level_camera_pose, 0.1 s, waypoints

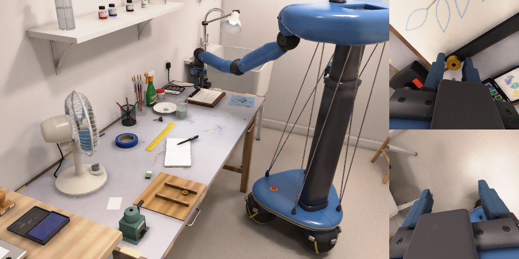R 956 799 2198, 10 90 42, 83 16 -54, 80. L 44 846 2130, 0 100 0, -93 0 -36, 33. Base. Camera 1660, 1 48 87, 100 -2 0
R739700799510590542583516446080 L511712782500600500407500464033 B500500500

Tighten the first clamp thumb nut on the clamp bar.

R739700799509590543583517447080 L511712783500600500408500461000 B499500500
